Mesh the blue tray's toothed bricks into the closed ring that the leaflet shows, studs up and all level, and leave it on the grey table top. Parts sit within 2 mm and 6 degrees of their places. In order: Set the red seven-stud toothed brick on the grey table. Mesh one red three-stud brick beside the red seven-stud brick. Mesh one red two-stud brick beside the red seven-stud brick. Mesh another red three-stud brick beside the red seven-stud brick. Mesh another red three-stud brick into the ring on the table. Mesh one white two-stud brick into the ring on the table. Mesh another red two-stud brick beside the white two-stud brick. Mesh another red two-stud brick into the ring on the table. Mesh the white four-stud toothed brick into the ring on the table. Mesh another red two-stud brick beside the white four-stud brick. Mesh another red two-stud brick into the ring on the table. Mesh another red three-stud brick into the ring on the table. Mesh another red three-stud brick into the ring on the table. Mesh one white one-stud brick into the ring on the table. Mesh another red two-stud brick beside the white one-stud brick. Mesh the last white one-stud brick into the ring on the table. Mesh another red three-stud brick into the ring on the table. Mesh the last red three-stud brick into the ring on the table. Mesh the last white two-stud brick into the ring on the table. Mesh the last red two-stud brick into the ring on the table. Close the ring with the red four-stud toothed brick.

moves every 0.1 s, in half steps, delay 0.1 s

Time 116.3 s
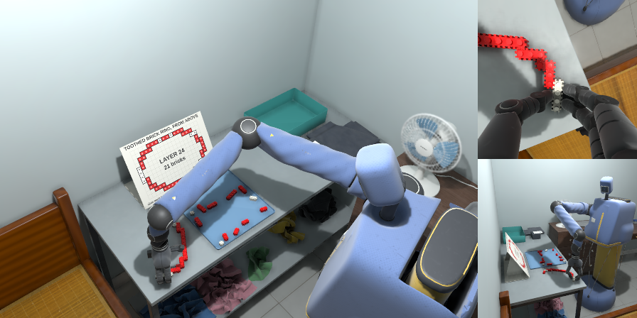C544 R439880484500600498518498402016t500481677i515519678m485518679e517758553

Rt500498500i500502500m500502500
Rt500497500i500504500m500504500
Rt500496500i500504500m500504500
Ri500502500
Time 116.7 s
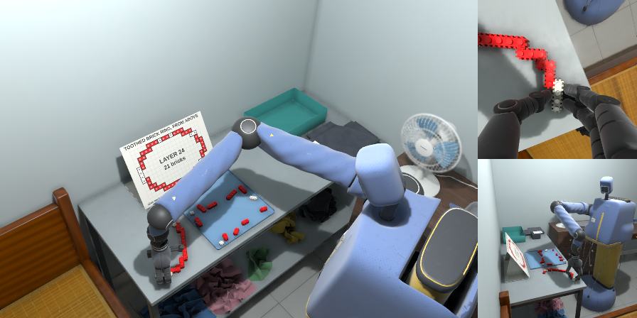C544 R439880484500600498518498402020t500478677i515521678m485521679e517758553

Rt500497500m500501500
Rt500498500
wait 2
R502490498
R502480498
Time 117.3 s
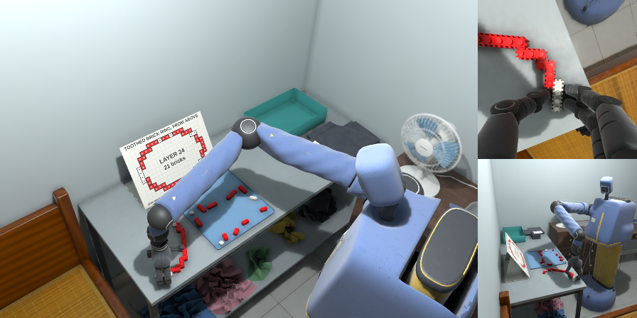C544 R439880484500600498518498402026t500475677i515523678m485523679e517758553

R502468500t500501500i500499500
R504464502e506476503
R517474512m500499500
R535484528t500501500
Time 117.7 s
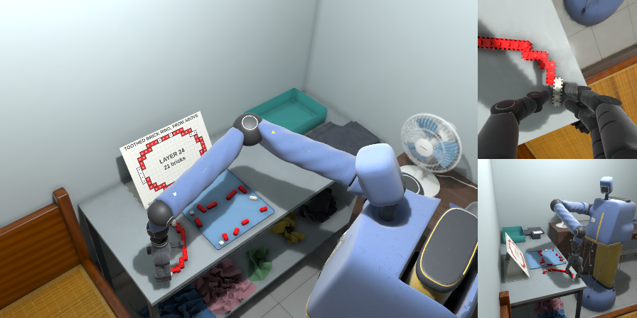C544 R440874485500600499518499402024t500476677i515522678m485523679e518753555

R558492550500502500500
R576490566500504500500
R591492574500504500500e557490596
R598496579500504498500e566488599
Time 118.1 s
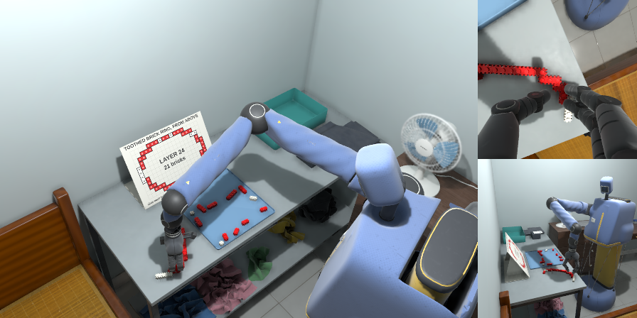C544 R452873495499600499516499401023t500476677i515522678m485522679e525752567

R600498583500504498500e569490595
R600498583502504498500
R600498583502504498500
R600498583500504496500
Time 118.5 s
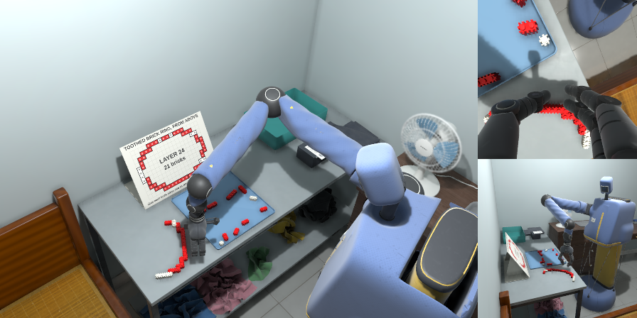C544 R473872513499600499513499401023t500476677i515522678m485522679e539749588

R600498583500504496500e588496584
R598498583502504498500e589494576
R598498581502504498500e593496572
R598498581502504498500e601500573
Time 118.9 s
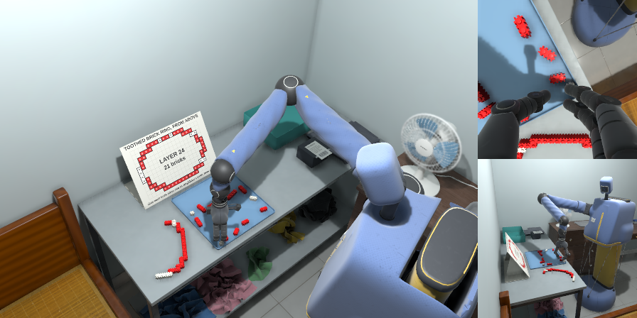C544 R496873534499600499510499400023t500476677i515522678m485522679e563748610

R598498581502504498500e607500570
R600498583500504496500e612502566
R600498581500504496500e616500559
R596498580502504498500e617502553
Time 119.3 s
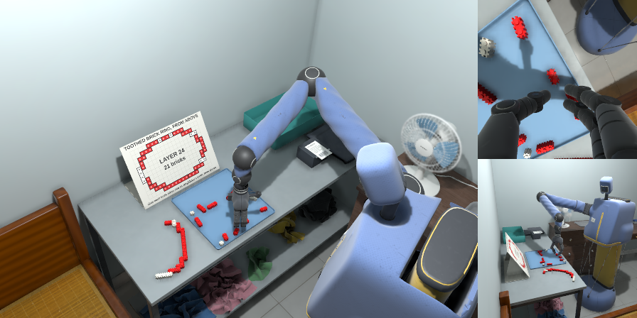C544 R514872549500600499507499400023t500476677i515522678m485522679e581747621

R587498571502504498500e608506544
R574496562502504498500e597506535
R558496546e575504524
R540496532502502498500
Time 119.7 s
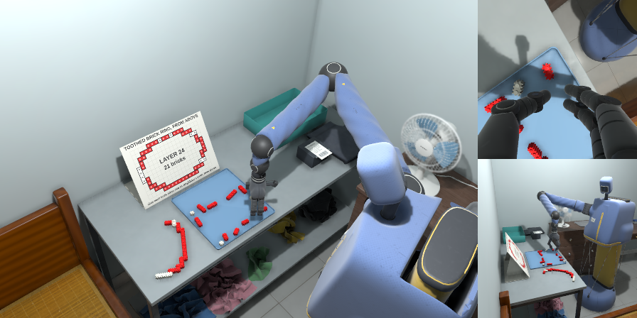C544 R531872564500600499504499400023t500476677i515522678m485522679e604748631

R522498516
hold
hold
hold
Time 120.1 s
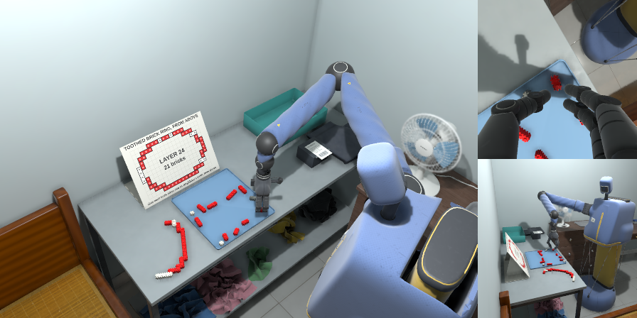C544 R535872568501600500504500400023t500476677i515522678m485522679e611748633

hold
hold
R500496498
R498496498
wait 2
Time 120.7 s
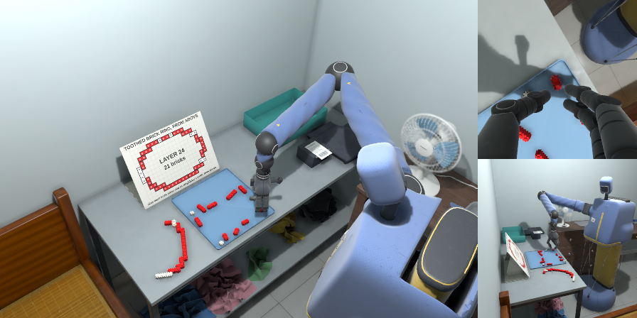C544 R535872568501600500504500400023t500476677i515522678m485522679e611748633

hold
R502508496
R502520496500502500500
R502528496
R500526498
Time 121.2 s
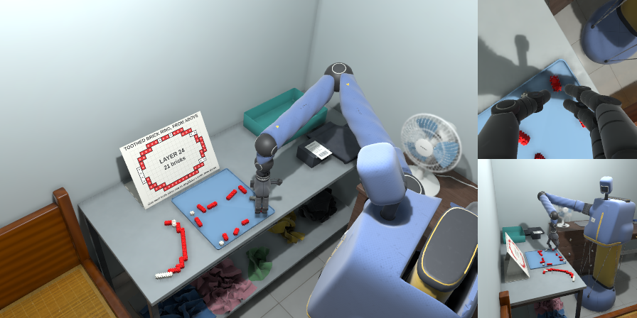C544 R535875568501600500503500400023t500476677i515522678m485522679e610749633

R500520498
R500510498
R502504496
hold
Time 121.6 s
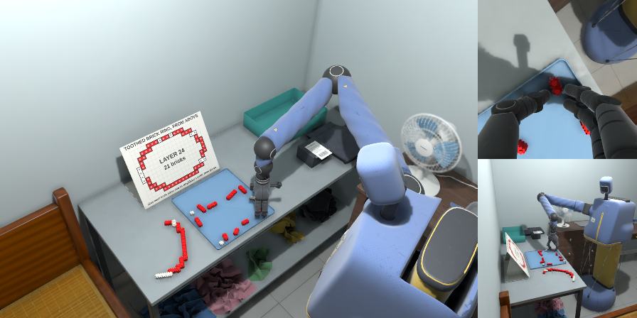C544 R535879568502600500503500400023t500476677i515522678m485522679e609753634

Rm500500499
R500498498t500506500i500495500m500494500
hold
Rt500506500i500494500m500495500
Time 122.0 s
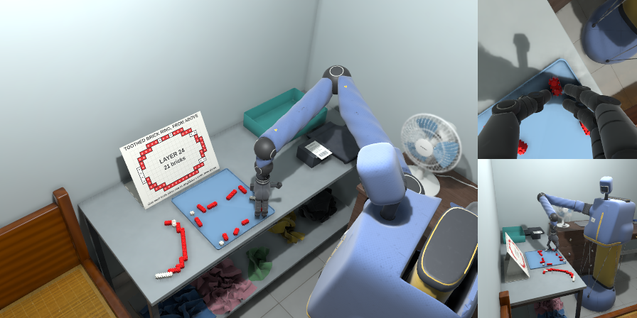C544 R535879568501600500503500400019t500479677i515520678m485520678e609753634

Rt500506500i500494500m500494500
Rt500502499i500499499m500494499
Rt500501499m500494500
Rm500494500
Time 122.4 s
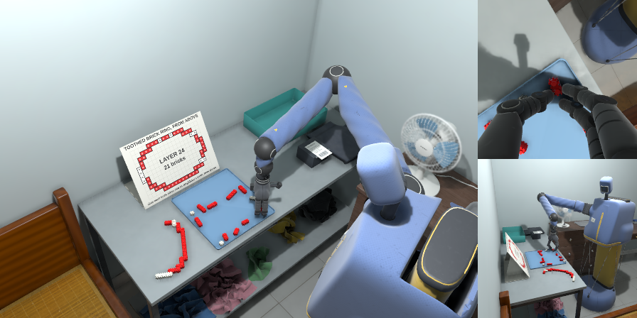C544 R535879568501600500503500400010t500482677i515518679m485513678e609753634

Rm500495500
Rt500504499i500497499m500499499
hold
Rm500501499
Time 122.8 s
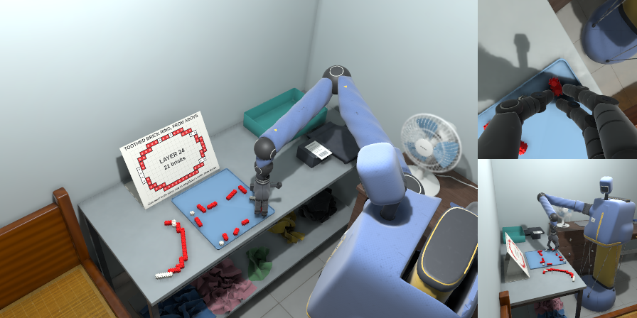C544 R535879568501600500503500400008t500483677i515518678m485508678e609753634

Ri500496499
hold
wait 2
R500492498
R500484498
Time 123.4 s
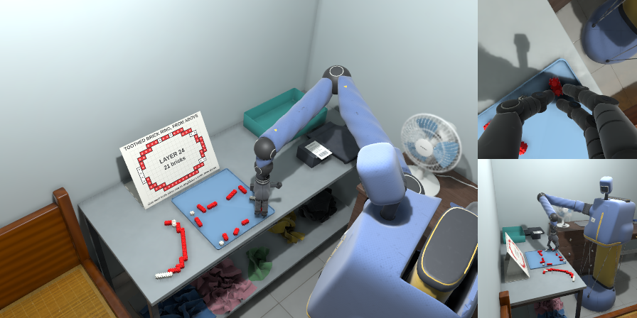C544 R535879568501600500503500400008t500483677i515518678m485509677e609753634

R502476498
R502470498e510484499
R500470498e510480499
R500474496
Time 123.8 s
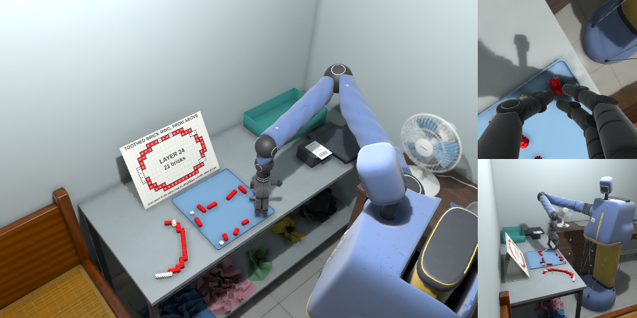C544 R535875568501600500503500400008t500483677i515518678m485509677e610749633

R502484496
R500492498
hold
hold
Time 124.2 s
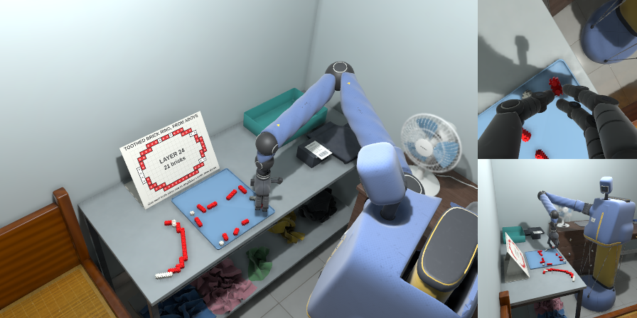C544 R535872567501600500503500400008t500483677i515518678m485509677e611748633

R484498486500502500500
R462498470
R438498453500504500500e425498476
R423500440500506500500e406498467
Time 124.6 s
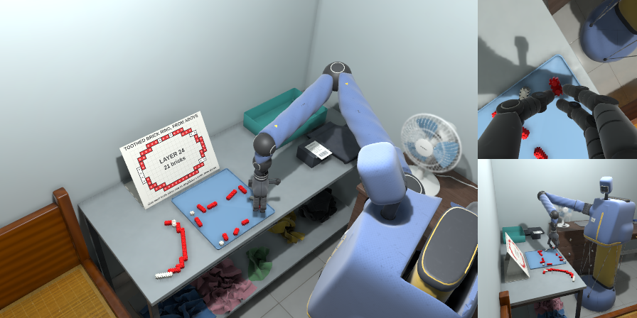C544 R530872564501600500502500400008t500483677i515518678m485509677e601747630

R410498432500508500500e394500458
R403498427500508502500e390506450
R399496425500508502500e391508446
R401496425500508502500e397508443
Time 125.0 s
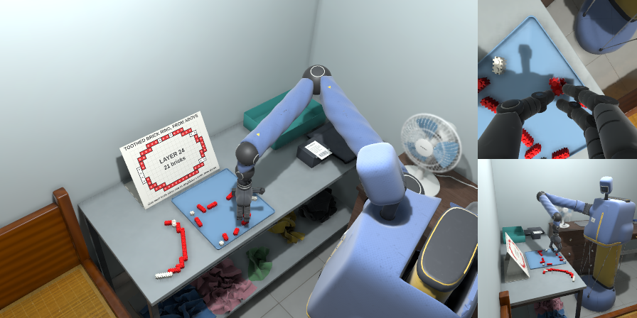C544 R511873550502600500496500400008t500483677i515518678m485509677e578747619

R401498425500508502500e398510437
R401498425500508502500e404512437
R399498425500508502500e408512432
R399498425500508502500e410490420
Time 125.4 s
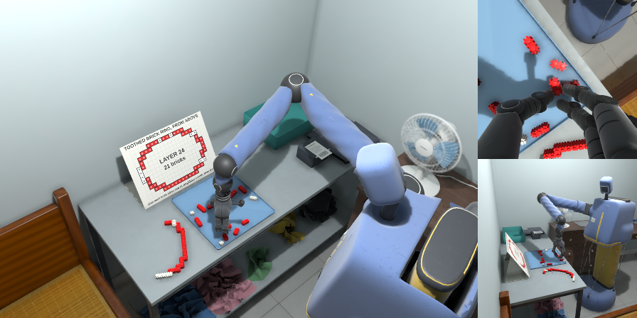C544 R490872534502600500490500400008t500483677i515518678m485509677e556748605

R401498423500508502500e413476409
R401496425500506502500e419486411
R401496425500508502500e424506416
R399498425500508502500e428518418
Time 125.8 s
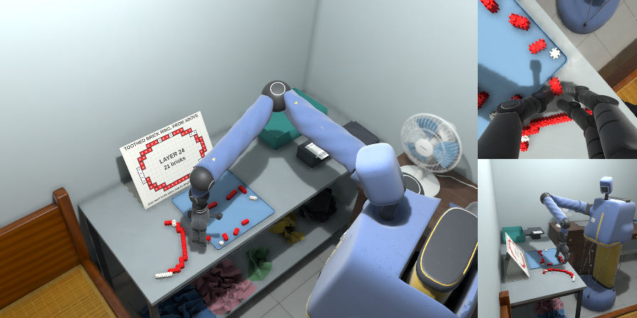C544 R468873518502600500485501401008t500483677i515518678m485509677e538745585

R399498427500508504500e429520411
R399498425500508502500e433520405
R401496425500508502500
R403498427500508502500
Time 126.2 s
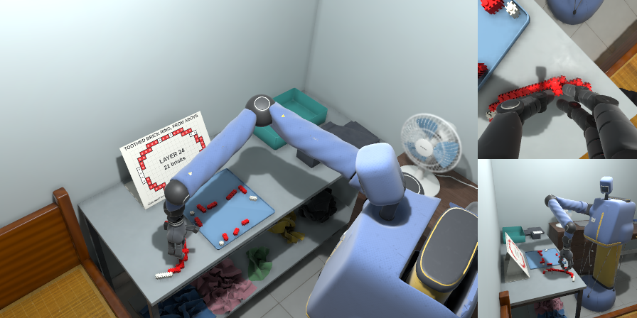C544 R450873505502600500480500402008t500483677i515518678m485509677e527748570

R410502434502506504500
R425506442502506504500
R443506456
R460504470500504502500e480514450
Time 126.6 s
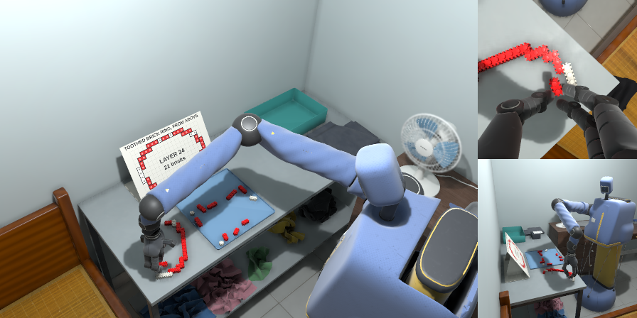C544 R429874489502600501474501403008t500483677i515518678m485509677e515754545

R480502486
hold
hold
hold
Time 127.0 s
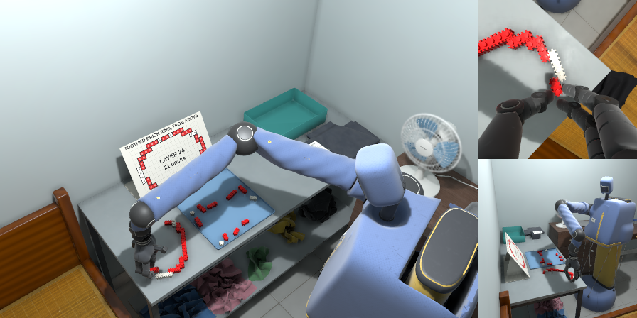C544 R425874486502600501473501404008t500483677i515518678m485509677e513755542

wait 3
R502498500
hold
hold
R502502500
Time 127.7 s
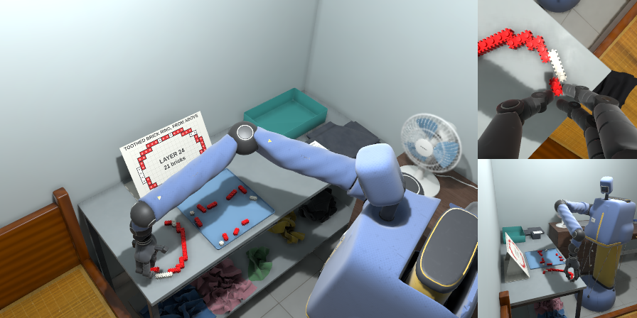C544 R426874486501600501473501404008t500483677i515518678m485509677e513755542

R502506502498502498500
R502510502
R502508500
R502508498
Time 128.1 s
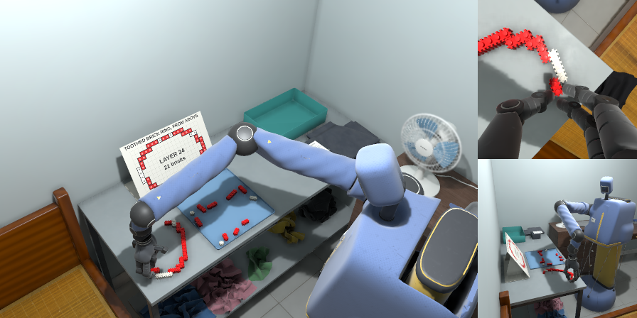C544 R426876487502600499472500404008t500483677i515518678m485509677e513756543

R502506498
hold
hold
R502498500
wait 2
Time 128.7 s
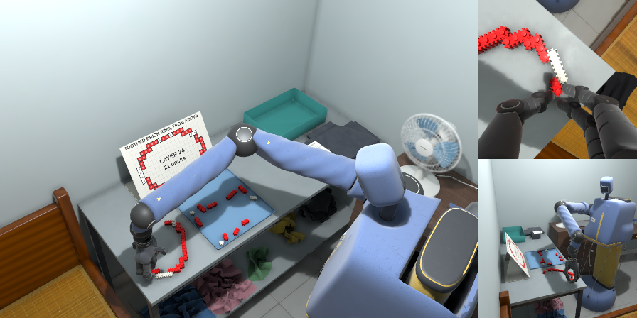C544 R426878487502600500472500404008t500483677i515518678m485509677e513757543

R502502498
R502508498
R502510500
R502506500
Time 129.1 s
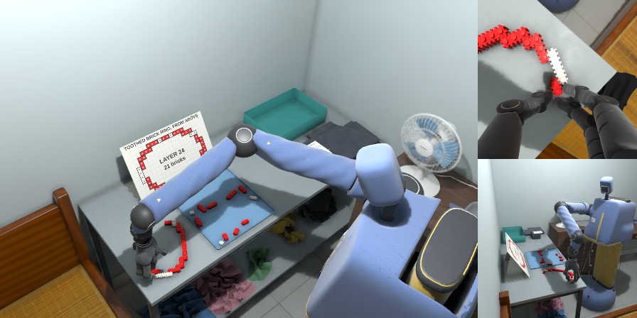C544 R426879487502600500472500404008t500483677i515518678m485509677e513758542

R502504500
R502502498
R502500498500496500500
R502498498500492500500t500502499i500497499
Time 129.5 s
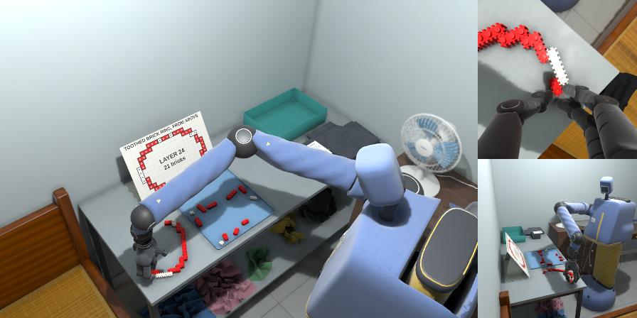C544 R426880487502600500472500404008t500483677i515518678m485509677e513759542

Rt500501500i500499500
Rt500499500i500501500m500501500
Rt500498500i500502500m500503500
Rt500496500i500503500m500504500
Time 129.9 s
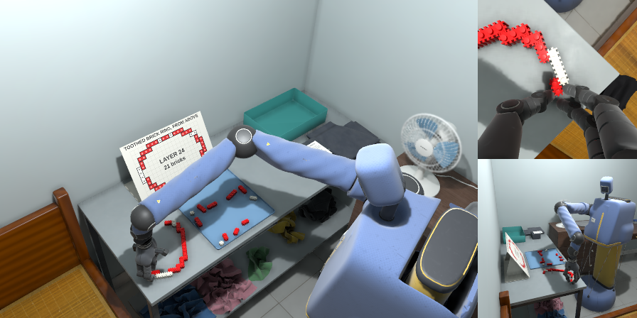C544 R426880487502600500476500403010t500483677i515520678m485510677e513759542

Rt500495500i500504500m500505500
Rt500493500i500505500m500510501
Rt500494500i500501500
Ri500499500m500507501
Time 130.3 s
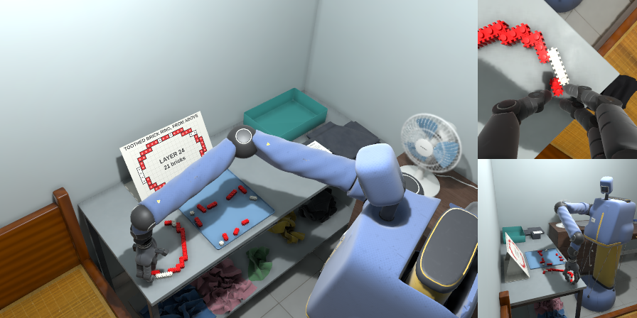C544 R426880487502600500476500403020t500477677i515524678m485517678e513759542

Rt500497500
Rt500501500m500502500
Rm500502500
hold
Rt500501500m500501500
Rt500501500
R502496500
R502488500
R502478498
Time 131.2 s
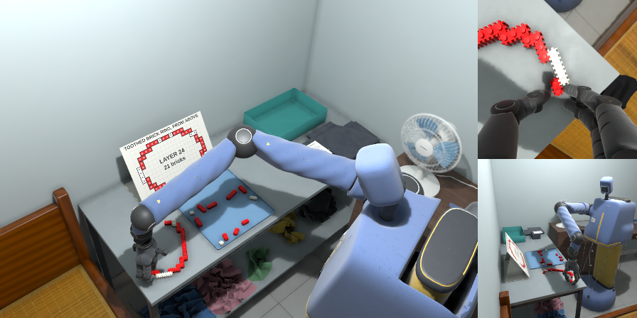C544 R426880487502600500476500403023t500477676i515522678m485522678e513759542

R502468498
R504464502500498500500
R521470512500488500500
R543482523498476500500
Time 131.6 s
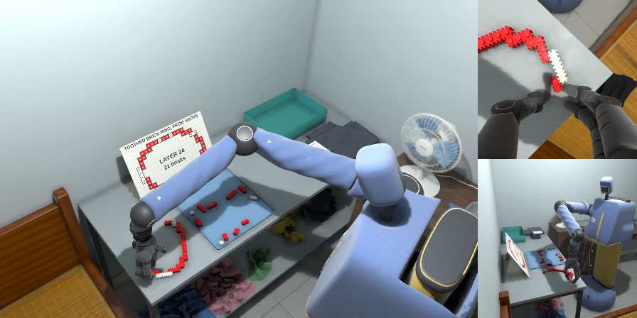C544 R426875487502600500476500403023t500477676i515522678m485522678e513755543

R569490538496460500500e534466571
R588492550496448500500
R605492558496438500500
R614496561494432499500
